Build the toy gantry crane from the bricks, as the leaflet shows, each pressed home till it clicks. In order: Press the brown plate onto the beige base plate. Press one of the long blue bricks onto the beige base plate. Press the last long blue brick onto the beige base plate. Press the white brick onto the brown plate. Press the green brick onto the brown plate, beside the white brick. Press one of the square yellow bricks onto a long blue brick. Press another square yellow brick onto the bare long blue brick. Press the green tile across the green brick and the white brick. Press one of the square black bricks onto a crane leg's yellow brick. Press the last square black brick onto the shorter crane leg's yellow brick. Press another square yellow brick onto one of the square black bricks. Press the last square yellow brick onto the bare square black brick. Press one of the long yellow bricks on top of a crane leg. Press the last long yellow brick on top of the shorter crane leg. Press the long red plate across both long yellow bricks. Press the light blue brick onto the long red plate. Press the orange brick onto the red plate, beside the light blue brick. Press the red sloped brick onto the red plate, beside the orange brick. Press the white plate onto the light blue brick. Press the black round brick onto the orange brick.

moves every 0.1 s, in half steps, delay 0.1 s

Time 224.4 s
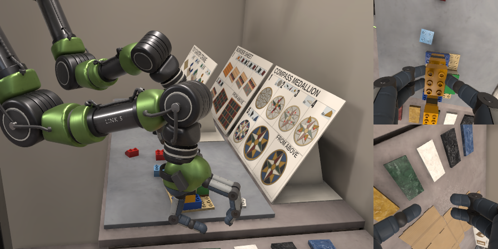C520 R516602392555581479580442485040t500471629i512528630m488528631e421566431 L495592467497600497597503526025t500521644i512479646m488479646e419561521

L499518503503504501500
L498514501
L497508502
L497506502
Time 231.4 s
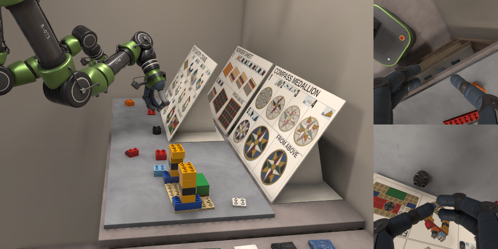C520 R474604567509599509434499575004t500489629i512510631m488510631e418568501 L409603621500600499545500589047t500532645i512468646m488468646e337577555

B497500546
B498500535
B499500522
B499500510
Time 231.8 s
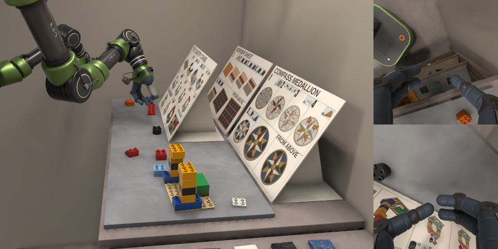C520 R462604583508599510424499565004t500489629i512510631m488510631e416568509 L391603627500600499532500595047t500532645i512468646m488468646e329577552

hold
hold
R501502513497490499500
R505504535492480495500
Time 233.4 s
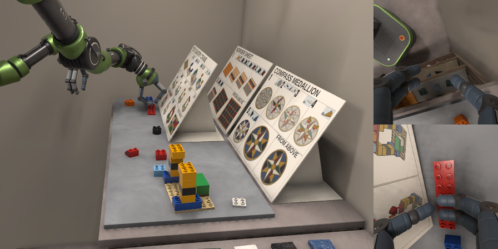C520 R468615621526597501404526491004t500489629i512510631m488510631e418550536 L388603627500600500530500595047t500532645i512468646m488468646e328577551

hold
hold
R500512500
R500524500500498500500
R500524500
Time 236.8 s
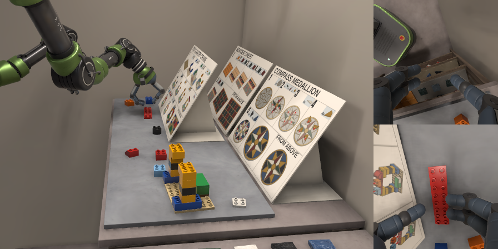C520 R463610607510599501401510490029t500476629i512523631m488522630e416562521 L388603627500600500530500595047t500532645i512468646m488468646e328577551

R496514498
hold
hold
R498498497501500502500
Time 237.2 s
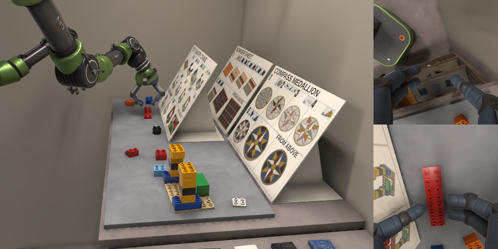C520 R462612607500600500401500490030t500476629i512523631m488523630e419560522 L388603627500600500530500595047t500532645i512468646m488468646e328577551

hold
hold
R500520507500498500500
R498540515500496500500
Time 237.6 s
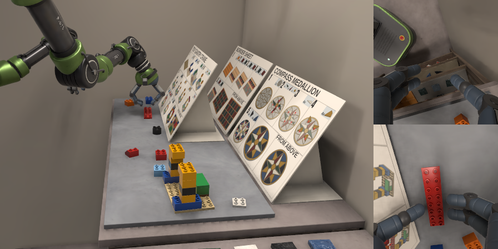C520 R461612607500600500401500490030t500476629i512523631m488523630e419560522 L388603627500600500530500595047t500532645i512468646m488468646e328577551

R498546515
R498534508
R500518500
hold
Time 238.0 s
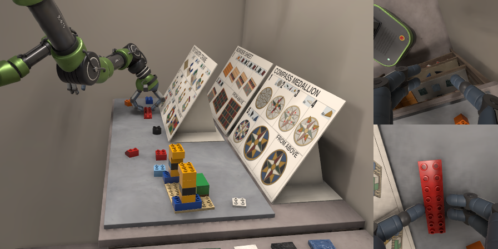C520 R461619609499600499401499488030t500476629i512523631m488523630e419559525 L388603627500600500530500595047t500532645i512468646m488468646e328577551

hold
hold
hold
Rt500504500i500496500m500496500
Rt500505500i500495500m500495500
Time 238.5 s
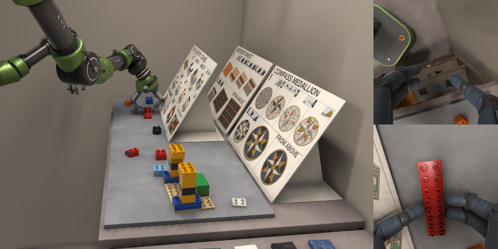C520 R461620609500600500401500488029t500477629i512523631m488522630e419559524 L388603627500600500530500595047t500532645i512468646m488468646e328577551

Ri500495500
R499498498t500505500i500495500m500495500
Rt500505500i500495500m500495500
Ri500495500
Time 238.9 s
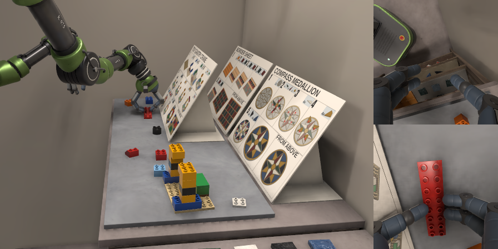C520 R461620609500600500401500488018t500482629i512517631m488517630e419559524 L388603627500600500530500595047t500532645i512468646m488468646e328577551

Rt500505500i500495500m500495500
Rt500501500i500499500m500499500
Rt500503498i500498498m500498499
Rt500505496i500496497m500497497
Rt500506496
Ri500495498m500496498
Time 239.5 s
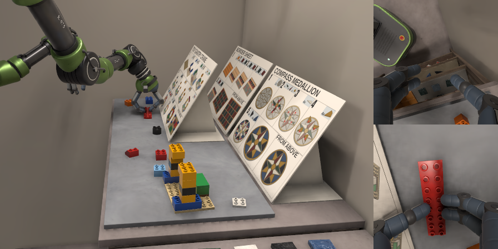C520 R461620609500600500401500488014t500484629i512515631m488515630e419559525 L388603627500600500530500595047t500532645i512468646m488468646e328577551

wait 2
R501484497500498500500
R501466494
R502444480500492500500
R500428462500486500500
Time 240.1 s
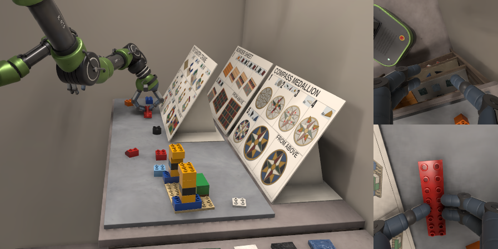C520 R462618609500600500401500487014t500484629i512516631m488515630e419559524 L388603627500600500530500595047t500532645i512468646m488468646e328577551

R501420441500482500500
R503420425500480500500
R503422415500478500500
R503424411500478500500
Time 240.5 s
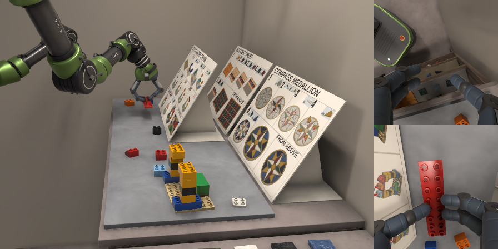C520 R462605601500600500402500478014t500484629i512516631m488515630e418564516 L388603627500600499530500595047t500532645i512468646m488468646e328577551

R502424409500478500500
R503426411498478501500
R503430415498478501500
R503436422498482501500
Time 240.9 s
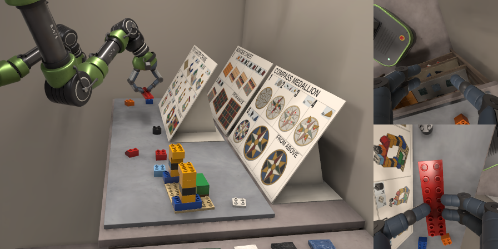C520 R462592586500600501406500465014t500484629i512516631m488515630e416570505 L388603627500600499530500595047t500532645i512468646m488468646e328577551

R501450438498486501500
R501464457500490500500
R500480477
hold
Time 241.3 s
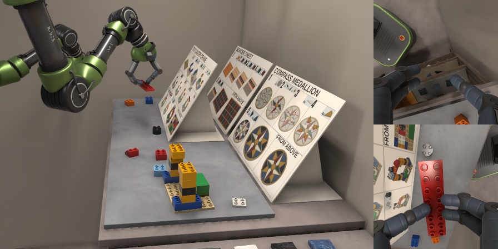C520 R462582574500600500410500456014t500484629i512516631m488515630e416572499 L388603627500600500530500595047t500532645i512468646m488468646e328577551

R500496496
R499498498498500501500
hold
hold
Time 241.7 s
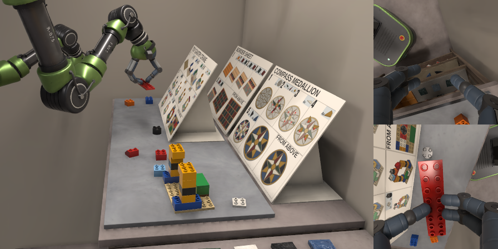C520 R462581573500600500411500455014t500484629i512516631m488515630e416572499 L388603627500600500530500595047t500532645i512468646m488468646e328577551

hold
B498494497
B496484490
B493472481
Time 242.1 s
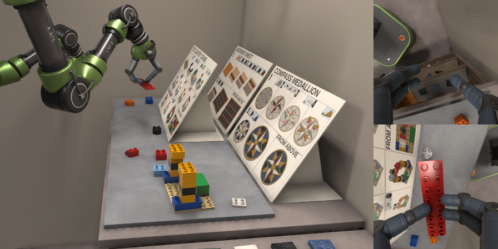C520 R463581573499600500410499456014t500484629i512516631m488515630e416572498 L389603627500600499530501595047t500532645i512468646m488468646e328577550

B489462474
B486452468
B484445463
B482440459
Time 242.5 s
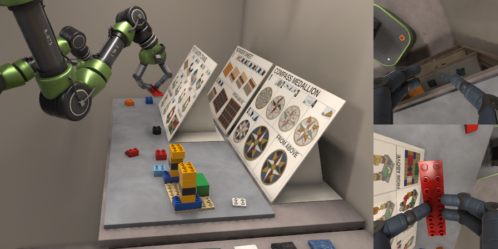C520 R476581545499600500407499463014t500484629i512516631m488515630e424572471 L407603605500600499539500592047t500532645i512468646m488468646e342577532

R497500499 B481438456
B481437456
B482438457
B483442460
